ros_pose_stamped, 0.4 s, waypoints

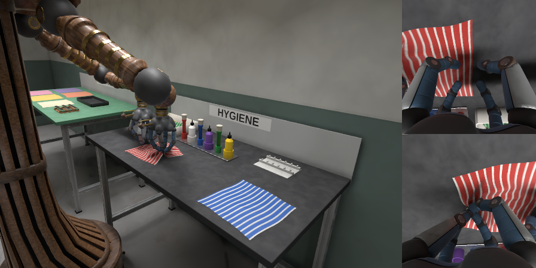R 448 -312 47, 0 1 -100, 77 64 0, 0, tips 0 8 175, 14 -1 169, 0 21 173, -13 3 175. L 469 -116 49, 0 0 -100, -65 76 0, 62, tips 0 41 179, 41 0 178, 0 -41 179, -40 0 179. Base. Camera -206 -1243 529, 66 67 -33, 72 -70 2
right_pose: {position: {x: 0.4484, y: -0.3122, z: 0.0473}, orientation: {x: -0.425, y: -0.905, z: -0.003, w: 0.003}}
right_gripper: {position: 0.0000}
right_thumb: {thumb_x: 0.0000, thumb_y: 0.0080, thumb_z: 0.1750}
right_index: {index_x: 0.0135, index_y: -0.0007, index_z: 0.1692}
right_middle: {middle_x: -0.0001, middle_y: 0.0207, middle_z: 0.1734}
right_ring: {ring_x: -0.0128, ring_y: 0.0030, ring_z: 0.1749}
left_pose: {position: {x: 0.4685, y: -0.1157, z: 0.0495}, orientation: {x: -0.347, y: 0.938, z: -0.001, w: 0.001}}
left_gripper: {position: 0.0619}
left_thumb: {thumb_x: 0.0000, thumb_y: 0.0407, thumb_z: 0.1790}
left_index: {index_x: 0.0410, index_y: 0.0000, index_z: 0.1785}
left_middle: {middle_x: 0.0001, middle_y: -0.0408, middle_z: 0.1787}
left_ring: {ring_x: -0.0404, ring_y: 0.0001, ring_z: 0.1788}
base: {forward: 0.0000, left: 0.0000, turn_left: 0.000}

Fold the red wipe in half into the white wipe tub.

right_pose: {position: {x: 0.4478, y: -0.3115, z: 0.0463}, orientation: {x: -0.425, y: -0.905, z: -0.003, w: 0.003}}
right_thumb: {thumb_x: 0.0000, thumb_y: 0.0309, thumb_z: 0.1571}
right_index: {index_x: -0.0045, index_y: 0.0002, index_z: 0.1565}
right_middle: {middle_x: -0.0001, middle_y: -0.0083, middle_z: 0.1534}
right_ring: {ring_x: 0.0221, ring_y: 0.0000, ring_z: 0.1479}
left_pose: {position: {x: 0.4698, y: -0.1157, z: 0.0407}, orientation: {x: -0.351, y: 0.936, z: 0.000, w: 0.001}}
left_gripper: {position: 0.0620}
left_thumb: {thumb_x: 0.0000, thumb_y: 0.0408, thumb_z: 0.1790}
left_index: {index_x: 0.0412, index_y: 0.0000, index_z: 0.1784}
left_middle: {middle_x: 0.0001, middle_y: -0.0416, middle_z: 0.1784}
left_ring: {ring_x: -0.0403, ring_y: 0.0001, ring_z: 0.1788}
base: {forward: 0.0001, left: 0.0000, turn_left: 0.000}
